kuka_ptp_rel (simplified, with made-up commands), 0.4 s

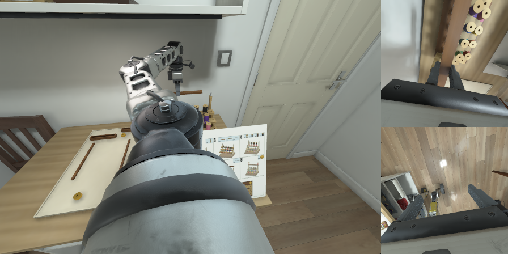R joints 101 71 -93 114 -84 95 -137, 387 -315 264, 0 0 -100, 0 -100 0, 110. L joints 92 110 -81 54 83 -99 -58, 101 759 256, 0 0 -100, -1 -100 0, 23. Torso joints 471. Base. Head 80 39. Camera 55 84 555, 13 77 -63, 98 -17 0

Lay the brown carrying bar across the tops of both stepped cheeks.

R: PTP_REL {A1 0.02, A2 0.08, A3 0.01, A4 0.07, A5 0.00, A6 0.00, A7 -0.01}
L: PTP_REL {A1 -1.59, A2 -12.07, A3 2.58, A4 -14.05, A5 -2.34, A6 0.90, A7 -2.03}
L: GRIP(0.5)
